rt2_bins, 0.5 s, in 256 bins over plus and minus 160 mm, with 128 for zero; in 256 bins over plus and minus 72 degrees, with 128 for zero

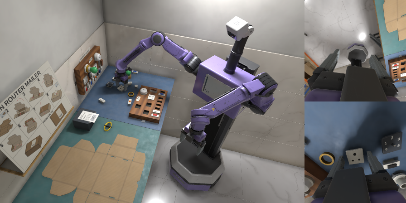R 370 -652 31, 0 0 -100, 20 -98 0, 72. L 554 141 273, 0 0 -100, 0 -100 0, 94. Base. Camera 1171 415 1162, -54 -48 -69, -72 69 7

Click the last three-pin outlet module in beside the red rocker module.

0 128 128 127 128 128 128 169 128 128 128 128 128 128 0 128 128 128
